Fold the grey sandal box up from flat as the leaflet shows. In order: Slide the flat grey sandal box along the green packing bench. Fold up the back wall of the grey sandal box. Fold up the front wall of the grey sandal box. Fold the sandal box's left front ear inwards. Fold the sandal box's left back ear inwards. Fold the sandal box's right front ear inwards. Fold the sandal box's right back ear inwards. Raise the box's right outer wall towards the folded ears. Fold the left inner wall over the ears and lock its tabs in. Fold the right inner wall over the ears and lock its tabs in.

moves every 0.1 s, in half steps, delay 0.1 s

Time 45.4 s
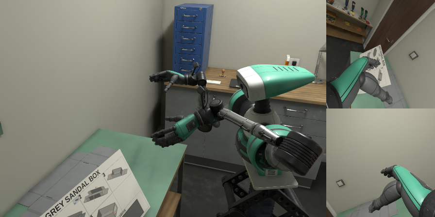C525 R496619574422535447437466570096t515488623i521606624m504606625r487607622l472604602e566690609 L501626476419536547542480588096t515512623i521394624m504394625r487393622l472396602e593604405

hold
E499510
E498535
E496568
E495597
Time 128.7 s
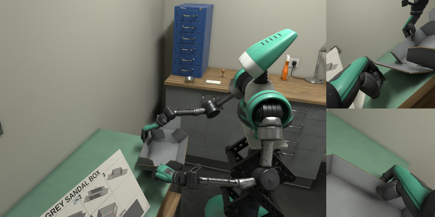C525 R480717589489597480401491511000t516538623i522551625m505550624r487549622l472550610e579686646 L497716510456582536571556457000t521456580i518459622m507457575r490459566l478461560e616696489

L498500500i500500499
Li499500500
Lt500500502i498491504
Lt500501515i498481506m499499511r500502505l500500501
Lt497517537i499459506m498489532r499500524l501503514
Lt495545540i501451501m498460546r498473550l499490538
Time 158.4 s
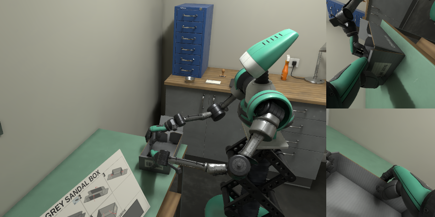C525 R484717589463591483407464511000t517541622i522554626m506551625r488548622l473549609e589694650 L488723542447582522475509404017t517457624i521427625m504425624r488429621l473427609e583681488

hold
hold
hold
hold
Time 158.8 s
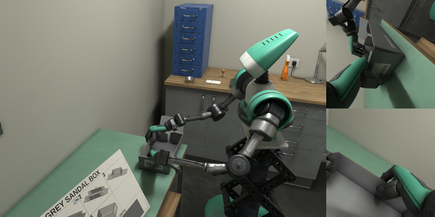C525 R484717589463591483407464511000t517541622i522554626m506551625r488548622l473549609e589694650 L487724542447582521476508403018t515459624i521427625m504425624r488429621l473427609e583681488

Lm500499501
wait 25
L496532496
L498526496t501484495i500504500m500503499r500501500
L498522496t503473488i499511498m500506498r500503500l500501500
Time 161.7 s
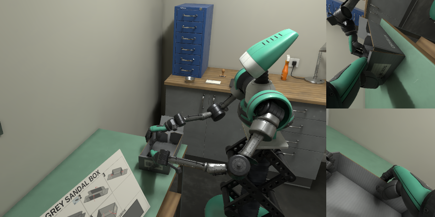C525 R484717589463591483407464511000t517541622i522553626m506551625r488548622l473549609e589694650 L487724542447582520476508403018t515459624i521427625m504424625r488429621l473427609e583681488

L500516498t504464480i499515496m500508497r500504499
Lm500506498r500501500
Lt504463481i500508498m500505499r500502500l500502500
Lt504464481r500502500
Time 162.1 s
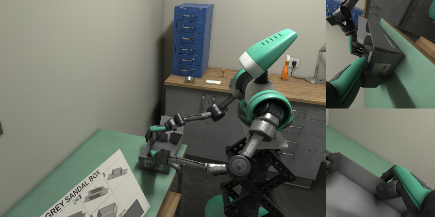C525 R484717589463591483407465511000t517541622i522553626m505551625r488548622l473549609e589694650 L487723542446582519477507403006t516455624i520437623m504432622r488432621l473428609e584681487

Lr500501500l500502500
Lr500498500
Ll500500501
Lr500499500l500499500
Lr500503499
hold
Lr500502500
R496524498t502520491i498484493m500494496r501497498 Ll500501500
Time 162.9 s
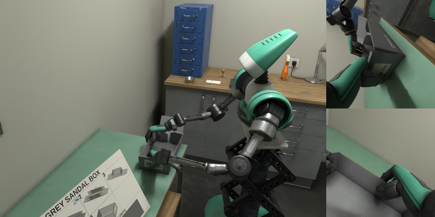C525 R484717589463591483407465511000t517541622i522553626m506551625r488548622l473549609e589694650 L487723541446582518477506403005t516455624i521436623m504434623r487433621l473429609e584681487

R498514498t500507497i499494498m500498499r500499499 Lr500499500
R498504500t500499500i500501500m500501500r500501500l500501500
R498500500t500499500m500501500r500501500 Lr500499500
R498494498 Lr500502500l500499500
R498470500t500500499i500501500m500501500r500501500l500502500 Li500509497r500503500
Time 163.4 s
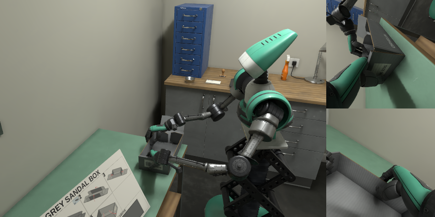C525 R485717589464592484407466511000t517539622i522555626m506552625r488549621l473549609e589694650 L487723541446582519477507403004t516454624i521436623m504433623r487432621l473430609e584681487

R500442500500502500500t500497500i500503500m500503500r500504500l500504500e483484507 Lr500502500
R514432495498506498500t499489501i500512499m500512500r500510500l499515500e477478516 Lt504468482i500511497r500501500
R535442487496512498500t499493502i499508499m499507501r500511500l499509500e485486511 Li499513496m501504499l500501500
R567460479494520496500t499491502i499511498m499509501r500513500l499512500e505506492 Lr501503499
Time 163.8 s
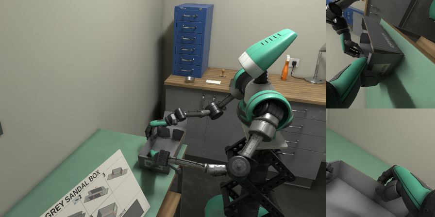C525 R487705588464592484407466515014t516532623i522563626m506560625r488556621l472559609e585691653 L487724542446581521475508404004t516451624i521433624m504432623r487431621l473429609e584681488

R588474473494526494500t499489501i499509499m499511500r500516500l501511500e522522476 Lt504470483r501505499
R592490473496522494500t499488500i500509500m499513499r500511500l500513500e528526474
R586504473498514496500t499492500m499509500r500509500l500511500e531524482
R578512476498508496500t500497500e531522490
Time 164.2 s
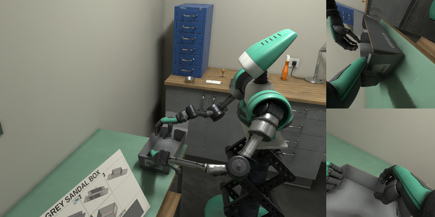C525 R502700584464592486410469529035t515521624i521573625m505571625r488572622l473571609e589694649 L487724542446581522474509404004t516451624i520433623m505431623r488431621l473429609e584681488

R575514478e532520495
R575518478e532520497
R569516481
R541510489
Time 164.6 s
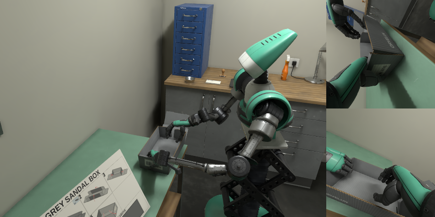C525 R521703578464592486410470532040t515520624i521575625m504575626r488576622l472577609e597700648 L487724542446581522474509404004t516452624i520434623m505431623r488430621l473429609e584681488

R514506495
Rt499495501
hold
Rt500497501
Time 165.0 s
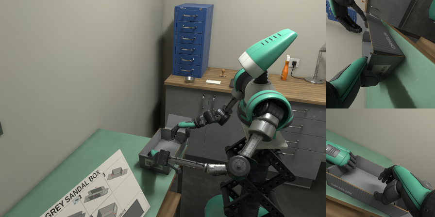C525 R524704578464592486410470532037t515522624i521575625m504575626r488576622l472577609e598700648 L488724543446581521474508404004t515452624i520434623m505431623r488430622l473428609e584681488

Rt513504501i500512501m500505501r500501500
Rt539522494i502534496m500526503r499512501l499504499
Rt551543478i504555482m500549497r498534498l495518496
Rt537559462i504550475m500562482r496553487l492529490
